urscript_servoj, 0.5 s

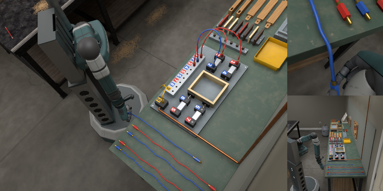R joints 78 54 127 -15 40, 168 -351 762, 32 33 -89, -35 -83 -44, 2, tips 18 33 106, 18 58 108, 6 43 69. Torso joints 694. Base. Camera 326 -1014 2100, -3 50 -87, 96 -22 -16
servoj([1.3642, 0.9362, 2.2232, -0.2572, 0.6920])
rq_move(248)
set_thumb([0.018, 0.033, 0.106])
set_index([0.018, 0.058, 0.108])
set_middle([0.006, 0.043, 0.069])
set_torso([0.694])
set_base([0.000, 0.000, 0.0000])

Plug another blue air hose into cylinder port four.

servoj([1.3550, 0.8539, 2.2506, -0.2154, 0.6832])
rq_move(255)
set_thumb([0.020, 0.055, 0.093])
set_index([0.023, 0.036, 0.092])
set_middle([0.006, 0.044, 0.064])
set_base([0.000, 0.000, -0.0001])
